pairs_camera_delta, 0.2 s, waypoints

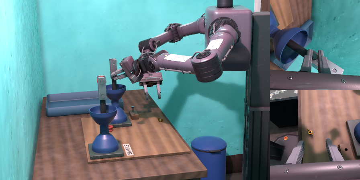R 87 32 2057, 12 89 -45, -99 8 -12, 48. L -88 -63 1927, -77 26 58, -52 -79 -33, 12. Base. Camera 683, -3 -97 -26

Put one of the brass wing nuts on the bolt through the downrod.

R: position x=+20 y=+35 z=-11 rotation rx=+0.1 ry=+0.0 rz=+0.1 | L: position x=+0 y=-1 z=+2 rotation rx=+0.1 ry=+0.2 rz=+0.1 grip=-12 | base forward=+0 left=+0 turn_left=+0.0
